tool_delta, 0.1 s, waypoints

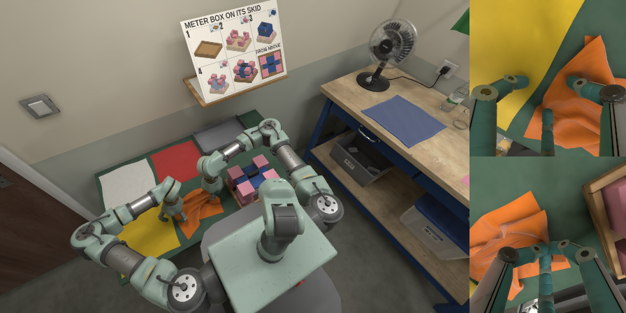R -101 948 473, -1 100 0, 86 1 -50, 0, tips 0 -7 145, 8 4 145, -7 0 144. L -276 975 378, -12 99 -6, 0 6 100, 59, tips 0 37 147, 33 -19 147, -33 -19 146. Base. Camera 993, 0 81 59, 100 0 0

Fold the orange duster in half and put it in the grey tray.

R500500500499500500525t500522485i471484475m528489477 L500499503500500500491t500495500i496503500m503502501 B500500500
